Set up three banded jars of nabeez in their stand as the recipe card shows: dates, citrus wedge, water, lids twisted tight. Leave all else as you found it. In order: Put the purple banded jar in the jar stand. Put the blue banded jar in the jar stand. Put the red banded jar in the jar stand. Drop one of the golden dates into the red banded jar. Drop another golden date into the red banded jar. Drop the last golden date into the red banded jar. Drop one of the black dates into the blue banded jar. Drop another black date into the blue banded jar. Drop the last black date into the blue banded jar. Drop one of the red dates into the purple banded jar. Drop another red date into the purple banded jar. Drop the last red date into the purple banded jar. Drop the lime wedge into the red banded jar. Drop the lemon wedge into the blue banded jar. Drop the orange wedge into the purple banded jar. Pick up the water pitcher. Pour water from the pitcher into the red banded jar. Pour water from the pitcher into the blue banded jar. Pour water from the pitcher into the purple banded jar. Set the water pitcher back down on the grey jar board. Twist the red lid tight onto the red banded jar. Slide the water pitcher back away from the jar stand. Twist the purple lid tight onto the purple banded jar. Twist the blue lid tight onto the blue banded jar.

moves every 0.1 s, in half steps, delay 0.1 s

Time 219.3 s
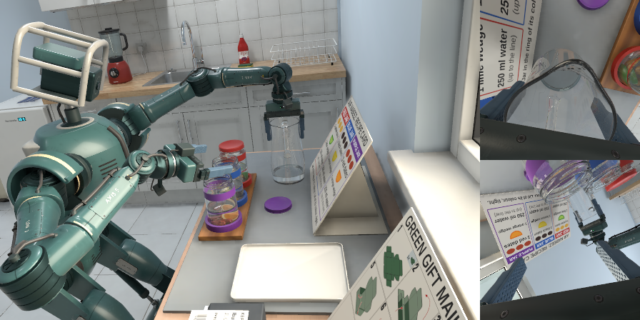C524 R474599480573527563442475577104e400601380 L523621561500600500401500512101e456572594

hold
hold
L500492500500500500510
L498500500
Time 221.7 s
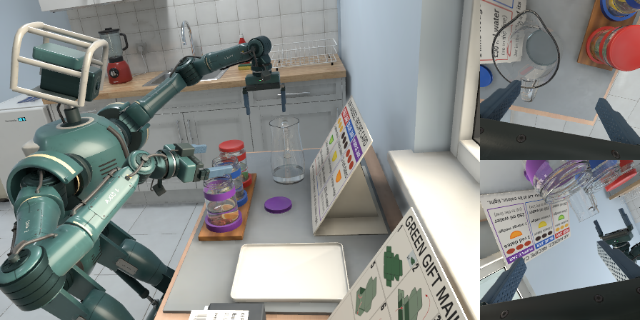C524 R474599480573527563442475577104e400601380 L509599572500600500401500512110e445564607

R501494516500498490500 L499500486500500500494e502490492
R500490536499494476500 L500498468
R499488556500490460500 L501494440
R499494564500488450500 L500494420
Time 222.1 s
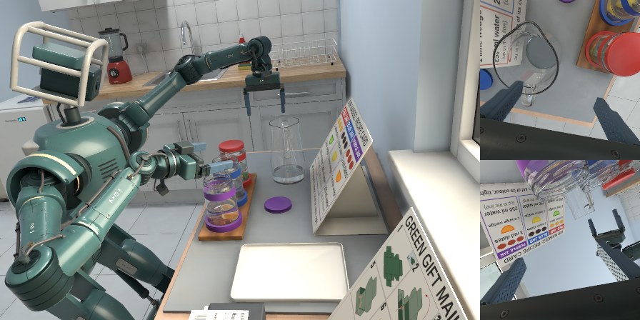C524 R474598485573519565437483576104e403603382 L509599568500600500401500512104e446562605

R495514558500490460500 L499494404
R492540542501494476500 L501498398
R493570524499498488500 L501512396
R498594508 L501530400
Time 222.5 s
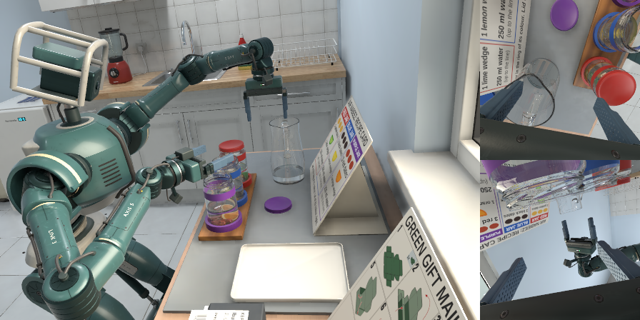C524 R472603496571501570430499571104e410617388 L509598548500600501401500512104e451560594

R500604500 L500554414e522510449
R500604500 L500570426
R500594500 L499584442
R500580500 L500594454
